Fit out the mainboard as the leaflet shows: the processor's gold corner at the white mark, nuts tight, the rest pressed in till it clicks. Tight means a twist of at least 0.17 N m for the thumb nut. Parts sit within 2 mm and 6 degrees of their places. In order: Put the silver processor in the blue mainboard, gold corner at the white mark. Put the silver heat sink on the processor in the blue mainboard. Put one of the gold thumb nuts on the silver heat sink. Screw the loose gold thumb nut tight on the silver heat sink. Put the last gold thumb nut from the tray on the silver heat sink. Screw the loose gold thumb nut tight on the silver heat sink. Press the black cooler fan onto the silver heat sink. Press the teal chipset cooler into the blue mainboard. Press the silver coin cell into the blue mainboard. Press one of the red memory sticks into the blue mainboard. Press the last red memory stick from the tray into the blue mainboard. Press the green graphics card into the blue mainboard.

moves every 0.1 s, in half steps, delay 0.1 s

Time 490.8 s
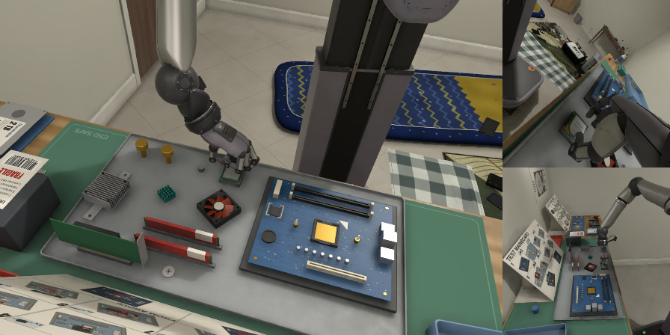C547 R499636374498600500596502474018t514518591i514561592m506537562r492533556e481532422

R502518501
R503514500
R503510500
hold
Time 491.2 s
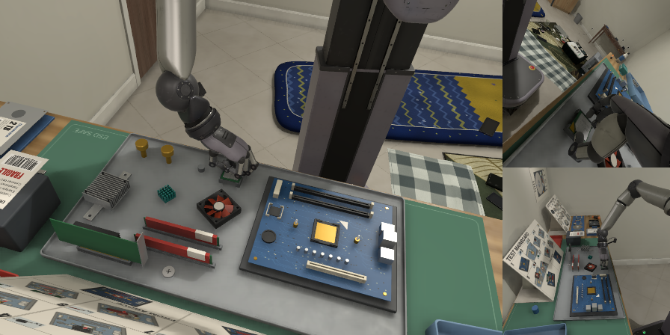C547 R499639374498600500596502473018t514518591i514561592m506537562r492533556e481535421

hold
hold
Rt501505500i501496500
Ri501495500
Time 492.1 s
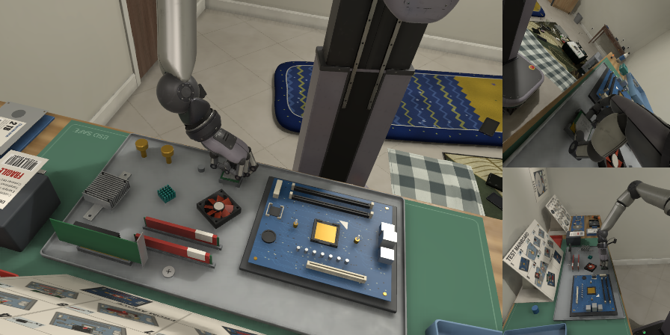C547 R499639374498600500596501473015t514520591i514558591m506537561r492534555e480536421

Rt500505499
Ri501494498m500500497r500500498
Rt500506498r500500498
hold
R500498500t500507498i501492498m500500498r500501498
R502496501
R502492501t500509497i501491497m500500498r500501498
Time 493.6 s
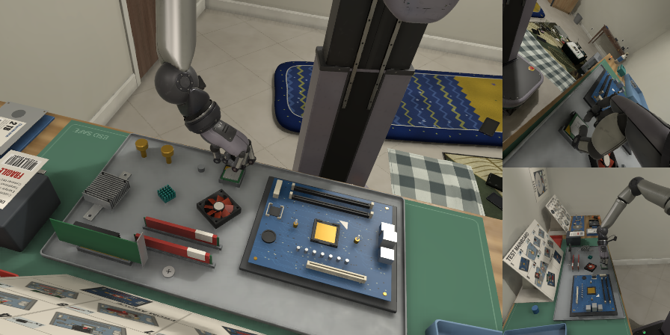C547 R499635374498600499596502473002t515529588i516549588m506538553r492536547e481532422

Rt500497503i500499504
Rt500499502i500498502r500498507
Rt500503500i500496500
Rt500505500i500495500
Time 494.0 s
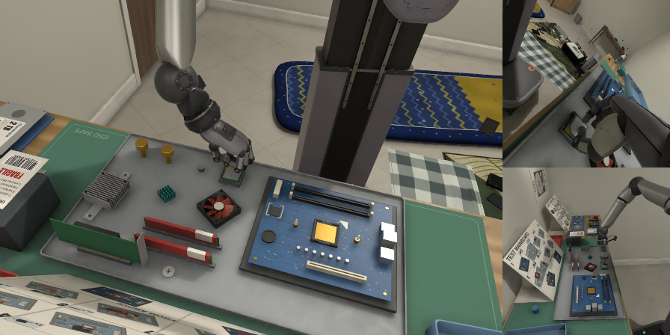C547 R499635374498600500596502473002t515528591i516547592m506537562r492534555e481532422

Rt500505500
R503498500500496500500t500492500i499511500
R503498500500488500500t499483500i498521499
R503498500500478500500t499482501
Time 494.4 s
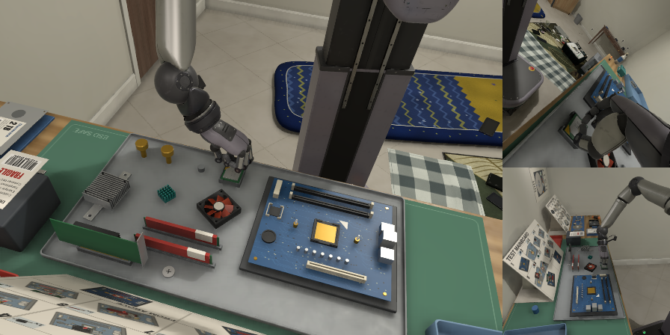C547 R499635374498600500597502474002t515528590i515549592m506537562r492534555e481532422

R503498500500468500500i498513500
R501498498500460500500t499494500i499505500
R501496498500454500500t499498499
R501496498500452500500
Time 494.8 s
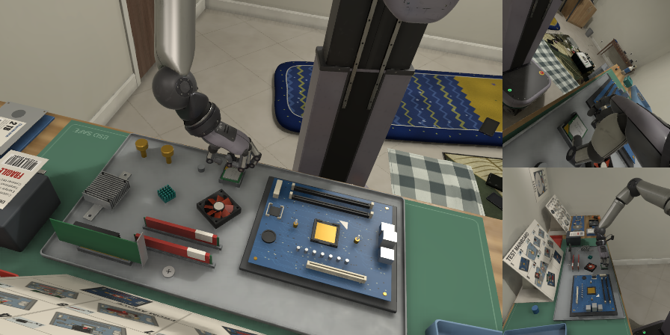C547 R499634374499600499600501492026t514513591i513566592m506537562r492534555e482533419

R503496500500450500500
R501498498500450500500
R503498500499450502500
R501498498499450502500
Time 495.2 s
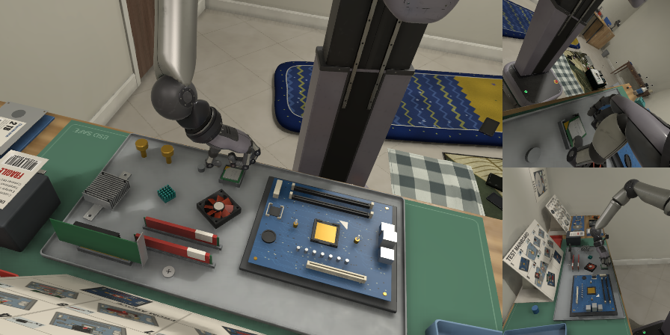C547 R499634373499600499598501521026t513513590i513566591m506537562r492534555e483534414

R503498500499450502500
R501496498500450500500
R503496500500450500500
R501496498499450502500
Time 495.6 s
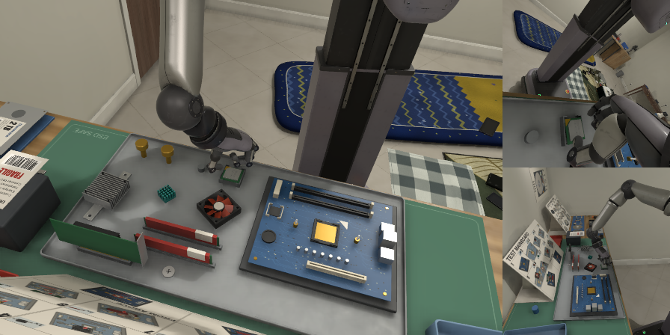C547 R499634373499600498588502548026t513513590i513566591m506537562r492534555e486534408

R502498501500450503500
R503498500499450502500
R503498500500450503500
R501498498499450502500
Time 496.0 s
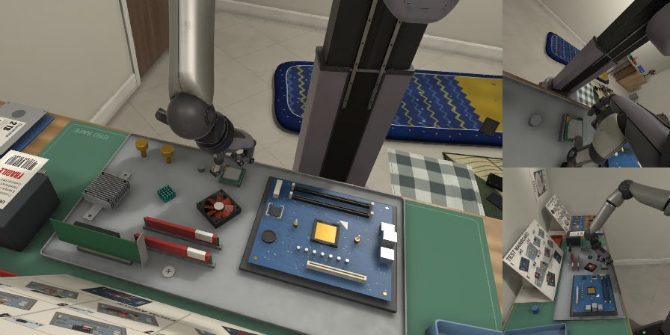C547 R499634373499600497570503571026t513513590i513566591m506537562r492534555e489533403

R501498498499450502500
R501498498499452502500
R503496500499454502500
R503496500500458503500
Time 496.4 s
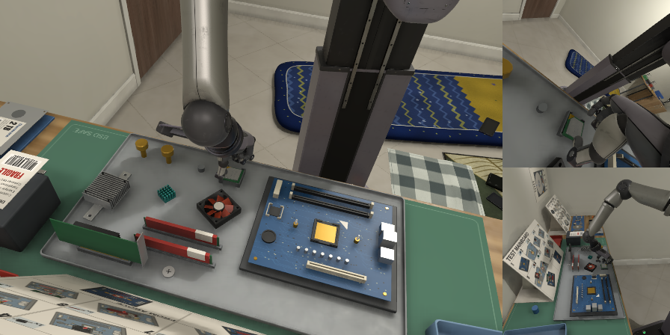C547 R499634373499600496548504588026t513513590i513566591m506537562r492534555e492532399

R502498501500462503500
R502502501500470503500
R502508501500480500500
R502508501500488500500
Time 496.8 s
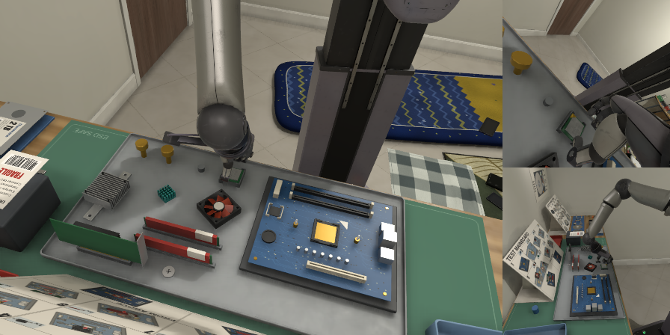C547 R499634373499600496528504596026t513513590i513566591m506537562r492534555e495531396

R500506500
hold
hold
hold
hold
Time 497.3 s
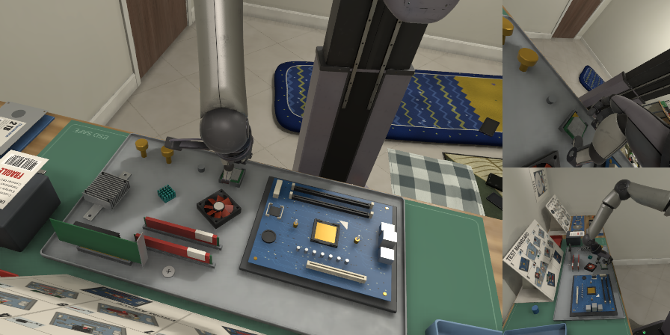C547 R499635373499600496525504597026t513513590i513566591m506537562r492534555e496532395

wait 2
R502506501498502499500
R503512500496502499500
R503520500496504499500
R502522501
R502520501
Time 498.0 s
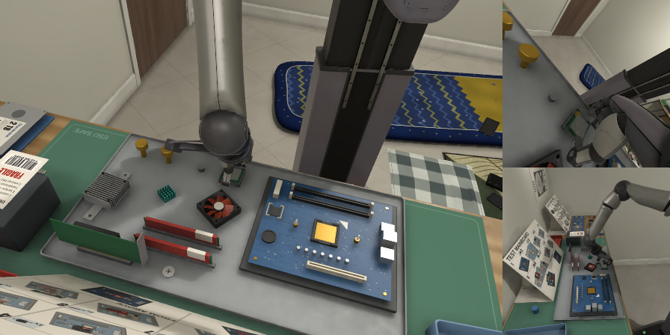C547 R499637372500600494526506596026t513513590i513566591m506537562r492534555e495532395

R502516501
hold
R502504501
hold
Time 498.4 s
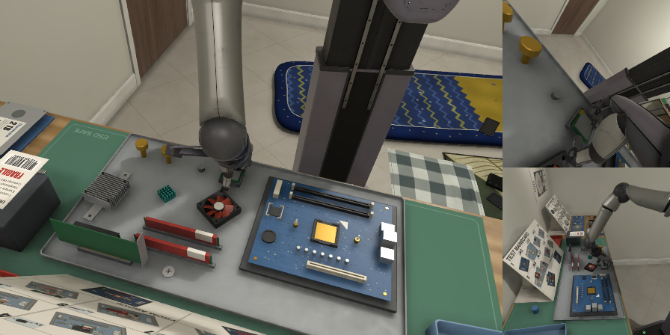C547 R499640372500600494527506596026t513513590i513566591m506537562r492534555e496535394

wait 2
Rt501507500i501492500
Rt501511500i501488500
Ri501488500
Rt500502500i500500499
